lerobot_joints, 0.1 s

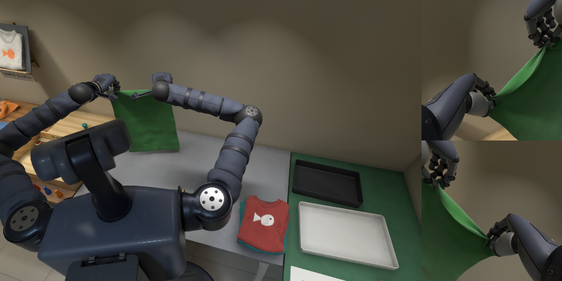R joints 98 32 -81 103 37 -75 64, 652 -74 416, 51 -3 -86, 85 17 50, 0, tips 18 44 123, 21 61 127, 4 55 125, -13 51 122, -28 53 109. L joints 95 42 -78 101 46 -58 48, 670 123 415, 51 -5 -86, -81 32 -50, 1, tips 17 -44 122, 21 -60 126, 4 -59 126, -13 -52 122, -28 -55 109. Torso joints 708. Base. Camera -252 -196 1020, 69 -7 -72, -11 -99 -2
{"right_j1.pos": 98.1, "right_j2.pos": 32.2, "right_j3.pos": -81.4, "right_j4.pos": 103.4, "right_j5.pos": 37.4, "right_j6.pos": -74.7, "right_j7.pos": 63.8, "right_grip.pos": 0, "right_thumb_x.pos": 17.5, "right_thumb_y.pos": 43.6, "right_thumb_z.pos": 122.5, "right_index_x.pos": 20.5, "right_index_y.pos": 60.8, "right_index_z.pos": 126.8, "right_middle_x.pos": 4.1, "right_middle_y.pos": 55.4, "right_middle_z.pos": 125.2, "right_ring_x.pos": -12.5, "right_ring_y.pos": 50.9, "right_ring_z.pos": 122.0, "right_little_x.pos": -28.0, "right_little_y.pos": 52.6, "right_little_z.pos": 108.8, "left_j1.pos": 95.1, "left_j2.pos": 42.2, "left_j3.pos": -78.3, "left_j4.pos": 101.4, "left_j5.pos": 45.7, "left_j6.pos": -58.2, "left_j7.pos": 47.8, "left_grip.pos": 1, "left_thumb_x.pos": 16.7, "left_thumb_y.pos": -43.7, "left_thumb_z.pos": 121.7, "left_index_x.pos": 20.8, "left_index_y.pos": -59.6, "left_index_z.pos": 126.0, "left_middle_x.pos": 4.0, "left_middle_y.pos": -59.1, "left_middle_z.pos": 125.5, "left_ring_x.pos": -12.7, "left_ring_y.pos": -52.3, "left_ring_z.pos": 121.8, "left_little_x.pos": -27.7, "left_little_y.pos": -54.5, "left_little_z.pos": 109.3, "t1.pos": 708.3, "forward.pos": 0.0, "left.pos": 0.0, "turn_left.pos": 0.0}

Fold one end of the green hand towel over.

{"right_j1.pos": 98.3, "right_j2.pos": 36.1, "right_j3.pos": -80.1, "right_j4.pos": 105.2, "right_j5.pos": 39.0, "right_j6.pos": -72.3, "right_j7.pos": 61.1, "right_grip.pos": 0, "right_thumb_x.pos": 17.5, "right_thumb_y.pos": 58.6, "right_thumb_z.pos": 115.5, "right_index_x.pos": 19.9, "right_index_y.pos": 43.7, "right_index_z.pos": 120.8, "right_middle_x.pos": 3.9, "right_middle_y.pos": 51.0, "right_middle_z.pos": 123.0, "right_ring_x.pos": -12.5, "right_ring_y.pos": 49.9, "right_ring_z.pos": 122.0, "right_little_x.pos": -27.9, "right_little_y.pos": 52.5, "right_little_z.pos": 108.8, "left_j1.pos": 96.2, "left_j2.pos": 39.4, "left_j3.pos": -77.8, "left_j4.pos": 102.7, "left_j5.pos": 43.4, "left_j6.pos": -62.8, "left_j7.pos": 51.3, "left_grip.pos": 0, "left_thumb_x.pos": 17.1, "left_thumb_y.pos": -55.8, "left_thumb_z.pos": 116.5, "left_index_x.pos": 20.4, "left_index_y.pos": -46.3, "left_index_z.pos": 121.5, "left_middle_x.pos": 3.9, "left_middle_y.pos": -53.1, "left_middle_z.pos": 122.9, "left_ring_x.pos": -12.7, "left_ring_y.pos": -52.2, "left_ring_z.pos": 121.8, "left_little_x.pos": -27.7, "left_little_y.pos": -54.5, "left_little_z.pos": 109.3, "t1.pos": 708.2, "forward.pos": 0.0, "left.pos": 0.0, "turn_left.pos": 0.0}
